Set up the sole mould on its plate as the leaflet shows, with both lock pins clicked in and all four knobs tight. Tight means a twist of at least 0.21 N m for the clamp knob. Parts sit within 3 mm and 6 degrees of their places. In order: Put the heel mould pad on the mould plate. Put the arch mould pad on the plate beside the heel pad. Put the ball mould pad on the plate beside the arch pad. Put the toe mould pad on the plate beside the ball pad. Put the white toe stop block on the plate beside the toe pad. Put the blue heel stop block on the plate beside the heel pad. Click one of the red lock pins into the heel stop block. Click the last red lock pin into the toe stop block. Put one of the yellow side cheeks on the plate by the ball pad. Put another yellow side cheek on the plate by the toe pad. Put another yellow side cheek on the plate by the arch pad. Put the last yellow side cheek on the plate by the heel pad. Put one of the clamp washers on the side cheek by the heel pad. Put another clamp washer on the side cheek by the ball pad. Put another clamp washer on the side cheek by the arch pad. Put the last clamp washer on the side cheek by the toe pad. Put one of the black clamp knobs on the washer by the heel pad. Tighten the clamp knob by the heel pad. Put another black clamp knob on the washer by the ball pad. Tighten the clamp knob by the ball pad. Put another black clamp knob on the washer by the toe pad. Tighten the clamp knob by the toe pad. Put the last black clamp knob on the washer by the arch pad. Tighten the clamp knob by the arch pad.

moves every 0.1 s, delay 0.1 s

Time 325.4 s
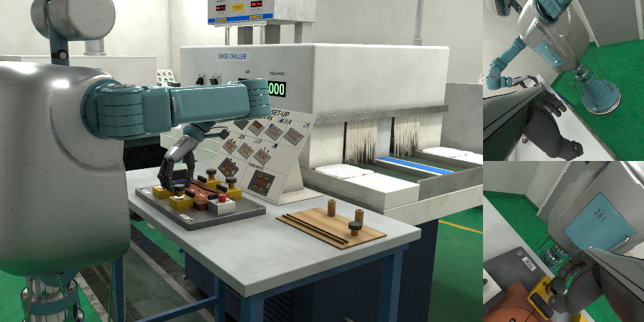C513 R459588556499600500441499420039t515520625i524574626m507574625e503525521 L376572645500600500459500591064t515493624i521413626m504414625e324529617

R500500500501439498500
R500500500501438498500t500504500i500497500m500497500e476491522
R500500500500438499500t500506500i500494500m500495500
R501500500500441499500t500506500i500494500m500495500e486488510
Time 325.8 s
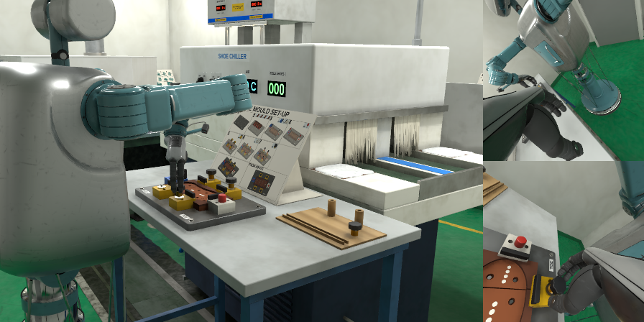C513 R459588556499600500526500403036t515521625i524573626m507572625e493522530 L376572645500600500459500591064t515493624i521413626m504414625e324530617

R500500500501459499500t500505500i500494500m500495500
R500500500501480499500t500505500i500495500m500495500
R500501500500496500500t500503499i499497499m500498499
R500501501500506500500t501510497i499494498m500496498
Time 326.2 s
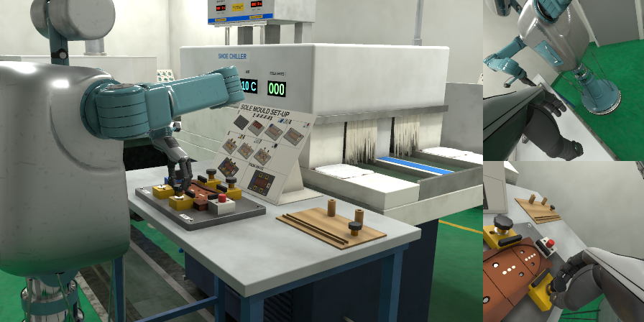C513 R459588556500600500569500428026t515526625i524568626m507567626e492519531 L376572644500600500459500591064t515493624i521413626m504414625e324529617

R500501501500527500500t501518495i498491497m499493497
R500500501500548500500t501515496e508509495
R500500501500558500500t502516495i499490497m499492497
R500500501500560500500t502518495i499489497m500491497e518507485
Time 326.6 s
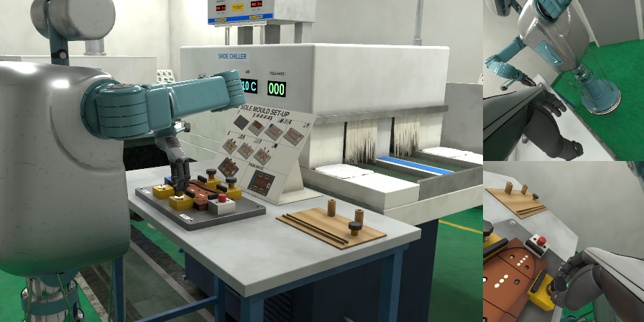C513 R459588556500600500528500404024t515528624i524567625m506567625e495523529 L376572645500600500459500591064t515493624i521413626m504414625e324530617

R500500500500561500500t502517495
R501500500500561500500e528502470
R501500501500561500500
R501500500500561500500e530500459
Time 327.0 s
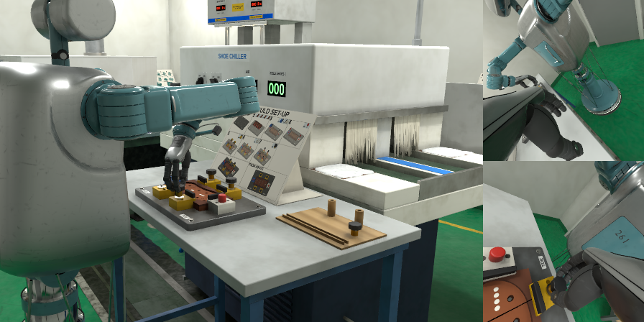C513 R459589556500600500443500418023t515528624i524567625m506567625e506524518 L377572644500600500459500591064t515493624i521413626m504414625e324529617

R501500500501561500500
R501500500501561500500e525494453
R501500500500561500500e520485453
R501500500500559501500
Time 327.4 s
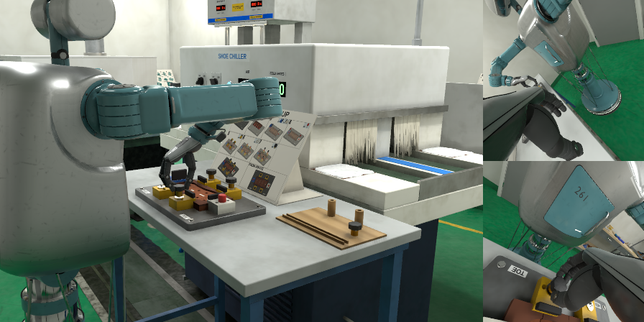C513 R460589556501600500400501494023t515528624i525567625m507566625e517521499 L377572644500600500459500591064t515493624i521413626m504414625e324529617

R500500500501546501500e508478469
R500500500501532500500
R500500501500525500500e496471496
R500500501500524500500
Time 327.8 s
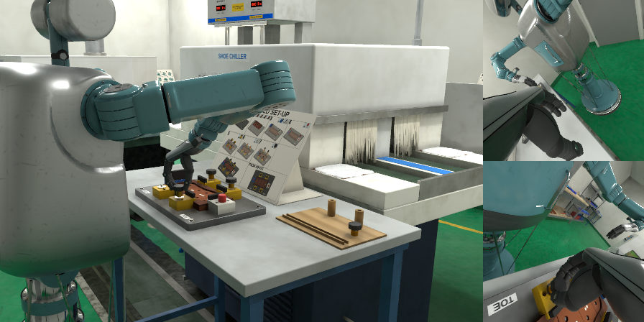C513 R460589556501600500415501553023t515528624i525567625m507566625e518511491 L376572644500600500459500591064t515493624i521413626m504414625e324530617

R501500501500523500500e489468505
R500500500500523500500e494482501
R499500499500523500500e504506493
R500500500500523500500t502516496i498491498m500494498e512527488
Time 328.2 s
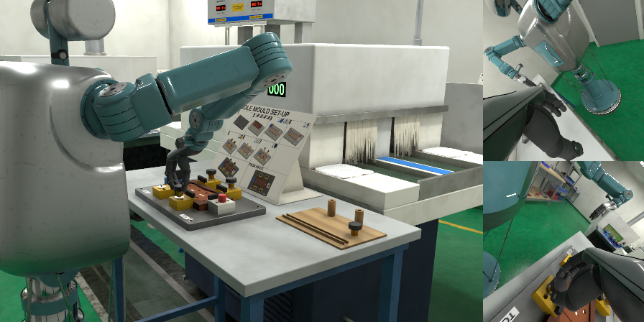C513 R460589556501600500438501578023t515528624i524566625m506566625e516504490 L376572644500600500459500591064t515493624i521413626m504414625e324529617

R500500500500523500500t503518494i498490497m500492497e512535488
R500500500500524500500e510536491
R500501500500530500500t503516496i498491498m499494498e506539499
R500501500500541500500m499493498
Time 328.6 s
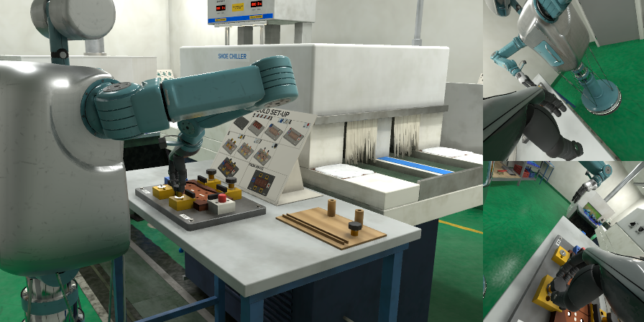C513 R460589556500600499468501595023t515528624i524566625m507566625e520520488 L376572644500600500459500591064t515493624i521413626m504414625e324529617

R500500500500552500500t502511497i499494498m500495498
R500501500500558500500t500503499i500498499m501499499e483517552
R500500500500553499500t499499500i501500500m501501500
R500500500500532499500t499499500i500501500m500502500
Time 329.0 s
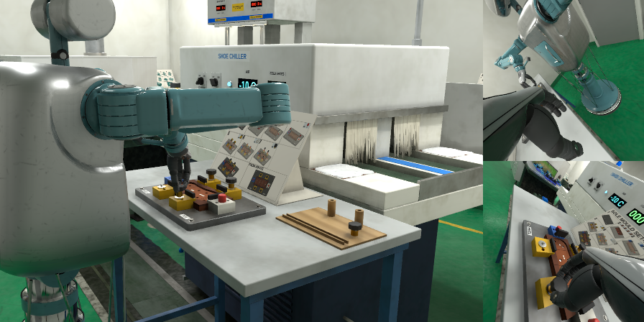C513 R460589556499600500541501591025t515526624i524567625m507567625e514528505 L376572644500600500459500591064t515493624i521413626m504414625e324529617

R500500500t500499500i500502500m500502500
Rt501499500i500503500m500503500
Rt501495500i500506500m500505500
Rt501495500m500505500
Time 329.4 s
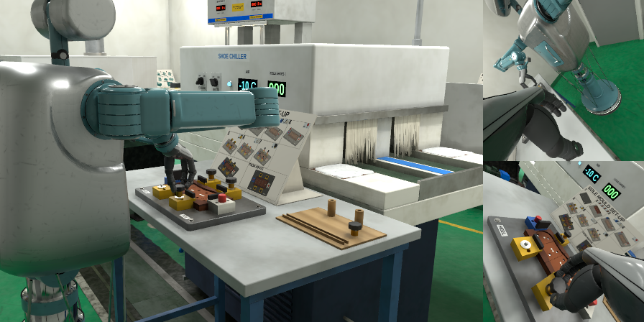C513 R460588556500600500557500582030t514524624i524569625m507569625e513529508 L377572644500600500459500591064t515493624i521413626m504414625e324529617

hold
R500500500500493500500
R500501500500471500500
R501501500500451500500e520486450
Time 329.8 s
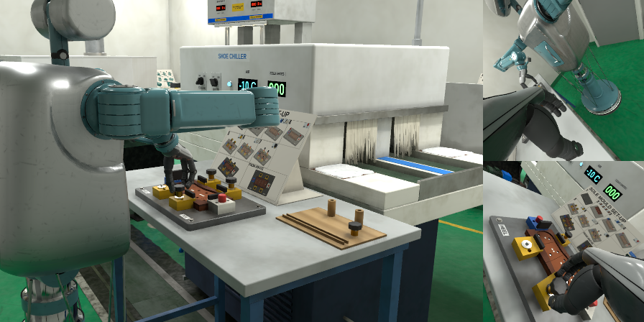C513 R459589556500600500549500587039t515520624i524574625m507574625e515528503 L376572645500600500459500591064t515493624i521413626m504414625e324529617

R501500499500444500500
R501499500500445500500e510478460
R500499501501454501500e504474476
R500498502501463501500
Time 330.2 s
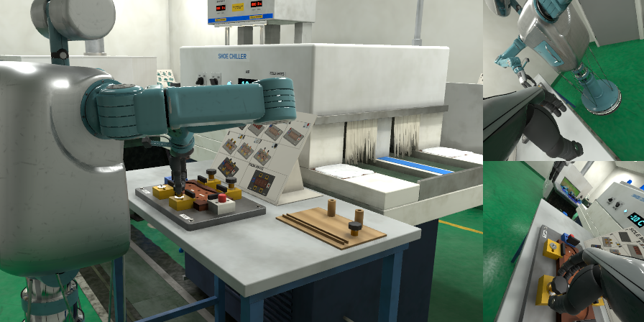C513 R460589555501600499474501597039t515520624i524574625m507574625e520519487 L377572644500600500459500591064t515493624i521413626m504414625e324529617

R500499501500468501500
R501500501500470501500
R501500502500470500500e500502504
R501499502500470500500e503524503
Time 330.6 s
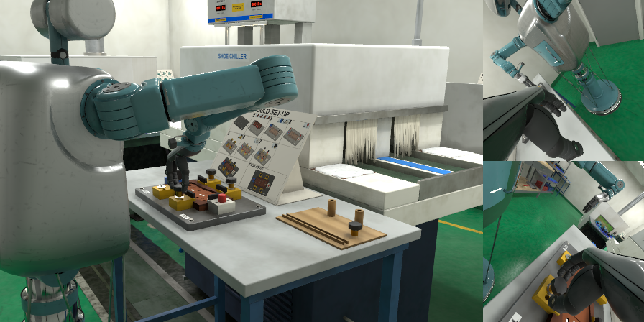C513 R460589556501600500434501575039t515520624i524574625m507574625e519513488 L376572644500600500459500591064t515493624i521413626m504414625e324529617

R500500500500469501500e504535503
R500500499500468501500e501536507
R499500500500458500500
R499500501500446499500
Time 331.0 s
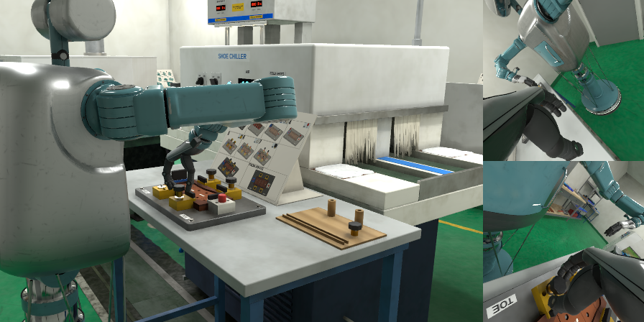C513 R460589556500600500407500537039t515520624i524574625m507574625e519527492 L377572644500600500459500591064t515493624i521413626m504414625e324529617

R499500501500440500500
R499500501500439500500e478507549
R499501500500438500500
R499501500500438499500e470492547
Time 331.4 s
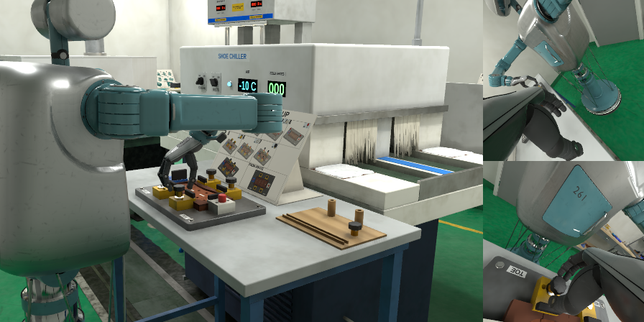C513 R460589556499600500412500453039t515520624i524574625m507574625e510532512 L377572644499600500459500591064t515493624i521413626m504414625e324530617

R499500500500439499500
R500500500501439498500e470489536
R500501500501438498500e472483530
R500500500501438498500t500503500i499498500m500498500e475478524
